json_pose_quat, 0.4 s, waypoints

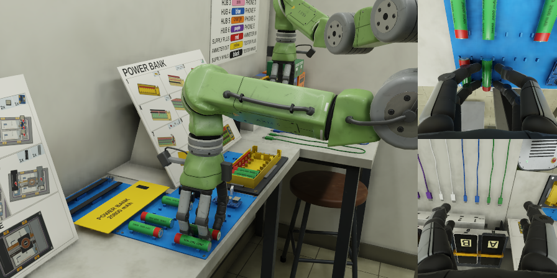R 327 -514 144, 0 0 -100, 0 100 0, 126, tips 18 -74 147, 18 74 147, -18 74 147, -18 -75 146. L 349 158 17, 0 0 -100, -10 -99 0, 22, tips 19 20 147, 18 -19 147, -18 -19 146, -18 19 147. Base. Camera 127 829 420, 29 -90 -31, -95 -32 3
{"right": {"position": [0.327, -0.514, 0.144], "rotation": [0.000, -0.002, -1.000, 0.001], "gripper": 0.126, "thumb": [0.018, -0.074, 0.147], "index": [0.018, 0.074, 0.147], "middle": [-0.018, 0.074, 0.147], "ring": [-0.018, -0.075, 0.146]}, "left": {"position": [0.349, 0.158, 0.017], "rotation": [0.001, -0.999, 0.051, 0.000], "gripper": 0.022, "thumb": [0.019, 0.020, 0.147], "index": [0.018, -0.019, 0.147], "middle": [-0.018, -0.019, 0.146], "ring": [-0.018, 0.019, 0.147]}, "base": [0.000, 0.000, 0.000]}

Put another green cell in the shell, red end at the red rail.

{"right": {"position": [0.328, -0.514, 0.144], "ring": [-0.018, -0.074, 0.146]}, "left": {"position": [0.349, 0.158, 0.016], "rotation": [0.000, -0.999, 0.051, 0.000], "gripper": 0.000, "thumb": [0.019, 0.013, 0.147], "index": [0.018, -0.013, 0.147], "middle": [-0.018, -0.015, 0.147], "ring": [-0.018, 0.013, 0.147]}}
